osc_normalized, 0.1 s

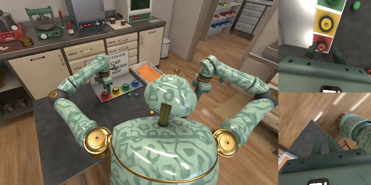R 442 -254 130, 0 0 -100, -100 0 0, 22. L 555 286 72, 0 1 -100, -85 -53 0, 52. Base. Camera -129 101 691, 73 -3 -68, -2 -100 2

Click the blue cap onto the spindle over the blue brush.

[0.000, 0.000, 0.000, 0.000, 0.000, 0.000, 0.60, 0.008, -0.115, -0.003, 0.000, 0.000, 0.000, 0.06, 0.000, 0.000, 0.000]
